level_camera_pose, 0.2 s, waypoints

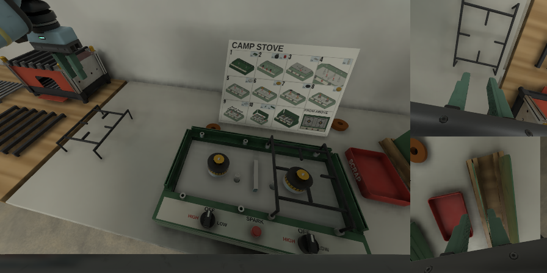R 647 270 276, 0 100 0, 98 0 -22, 28. L -394 239 460, 1 100 1, -98 1 22, 28. Base. Head 0 49. Camera 1320, 0 76 66, 100 0 0
R662567319500600500598500478028 L401560365501600501402501522028 B500500500 E500500

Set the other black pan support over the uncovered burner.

R662568319500600500598500478028 L402560365501600500402501522028 E501500
